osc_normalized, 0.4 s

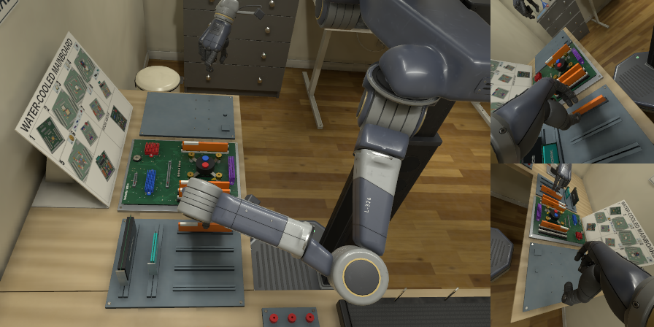R 384 -305 162, 0 0 -100, 50 87 0, 32, tips 15 15 109, 16 80 109, 6 44 74, -10 40 66, -21 39 60. L 407 202 66, 0 1 -100, 0 100 1, 20, tips 15 -29 125, 24 -64 126, 6 -64 125, -10 -40 66, -22 -39 59. Base. Camera 424 746 825, -12 -69 -72, -99 6 10

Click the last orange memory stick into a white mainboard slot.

[0.000, 0.000, 0.000, 0.000, 0.000, 0.000, 0.33, 0.000, 0.000, 0.000, 0.000, 0.000, 0.000, 0.000, 0.000, 0.000, 0.000, 0.000, 0.000, 0.000, 0.000, 0.000, 0.003, -0.002, -0.005, 0.000, 0.000, 0.000, 0.59, 0.000, 0.000, 0.000, 0.000, 0.000, 0.000, 0.000, 0.000, 0.000, 0.000, 0.000, 0.000, 0.000, 0.000, 0.000, 0.000, 0.000, 0.000]
